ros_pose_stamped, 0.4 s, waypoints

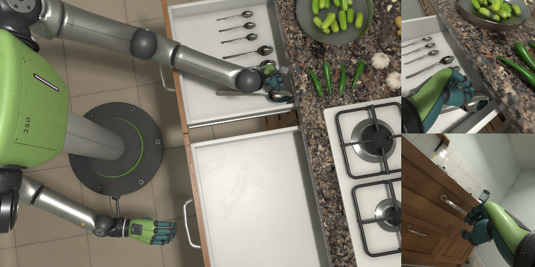R 394 -312 16, 77 -4 -64, 63 -4 77, 19, tips 15 30 124, 21 64 125, 4 64 125, -12 65 122, -28 67 109. L 747 170 71, 58 -33 -75, -5 -93 37, 0, tips 15 -42 124, 24 -52 125, 9 -53 126, -10 -41 57, -22 -41 52. Camera 492 -144 1196, -1 13 -99, 100 4 0
right_pose: {position: {x: 0.3938, y: -0.3120, z: 0.0165}, orientation: {x: 0.657, y: 0.621, z: 0.295, w: 0.309}}
right_gripper: {position: 0.0195}
right_thumb: {thumb_x: 0.0148, thumb_y: 0.0297, thumb_z: 0.1241}
right_index: {index_x: 0.0211, index_y: 0.0644, index_z: 0.1253}
right_middle: {middle_x: 0.0040, middle_y: 0.0639, middle_z: 0.1249}
right_ring: {ring_x: -0.0125, ring_y: 0.0652, ring_z: 0.1218}
right_little: {little_x: -0.0278, little_y: 0.0668, little_z: 0.1095}
left_pose: {position: {x: 0.7471, y: 0.1702, z: 0.0712}, orientation: {x: 0.934, y: 0.035, z: 0.302, w: 0.189}}
left_gripper: {position: 0.0000}
left_thumb: {thumb_x: 0.0152, thumb_y: -0.0418, thumb_z: 0.1241}
left_index: {index_x: 0.0243, index_y: -0.0523, index_z: 0.1246}
left_middle: {middle_x: 0.0086, middle_y: -0.0529, middle_z: 0.1256}
left_ring: {ring_x: -0.0098, ring_y: -0.0411, ring_z: 0.0569}
left_little: {little_x: -0.0216, little_y: -0.0411, little_z: 0.0516}

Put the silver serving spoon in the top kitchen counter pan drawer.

right_pose: {position: {x: 0.3939, y: -0.3119, z: 0.0165}, orientation: {x: 0.657, y: 0.621, z: 0.295, w: 0.309}}
right_gripper: {position: 0.0198}
right_thumb: {thumb_x: 0.0149, thumb_y: 0.0294, thumb_z: 0.1242}
right_index: {index_x: 0.0210, index_y: 0.0642, index_z: 0.1253}
right_middle: {middle_x: 0.0041, middle_y: 0.0640, middle_z: 0.1249}
right_ring: {ring_x: -0.0125, ring_y: 0.0651, ring_z: 0.1218}
left_pose: {position: {x: 0.7171, y: 0.1691, z: 0.1012}, orientation: {x: 0.934, y: 0.036, z: 0.302, w: 0.188}}
left_thumb: {thumb_x: 0.0185, thumb_y: -0.0688, thumb_z: 0.1111}
left_index: {index_x: 0.0214, index_y: -0.0429, index_z: 0.1204}
left_middle: {middle_x: 0.0046, middle_y: -0.0369, middle_z: 0.1166}
left_ring: {ring_x: -0.0107, ring_y: -0.0426, ring_z: 0.0556}
left_little: {little_x: -0.0213, little_y: -0.0411, little_z: 0.0514}
